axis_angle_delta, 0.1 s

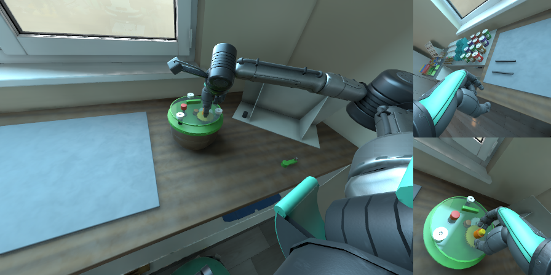R 501 -320 158, 8 -2 -100, 77 -63 8, 30, tips 15 24 124, 24 69 125, 6 69 125, -10 41 63, -22 40 56. L 389 430 212, -1 0 -100, -86 -51 1, 21, tips 15 -22 125, 15 -72 125, 7 -43 74, -10 -40 66, -22 -39 60. Base. Head -35 35. Camera 161 -50 448, 54 -47 -70, -56 -82 12

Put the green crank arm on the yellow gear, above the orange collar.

right thumb: 0.0 0.0 0.0; index: 0.0 0.0 0.0; middle: 0.0 0.0 0.0; ring: 0.0 0.0 0.3; little: 0.0 0.0 0.3
left position: 0.0 0.0 0.0; gripper: 2.0; thumb: 0.0 0.0 0.0; index: 0.0 0.0 0.0; middle: 0.0 0.0 0.0; ring: 0.0 0.0 0.0; little: 0.0 0.0 0.0
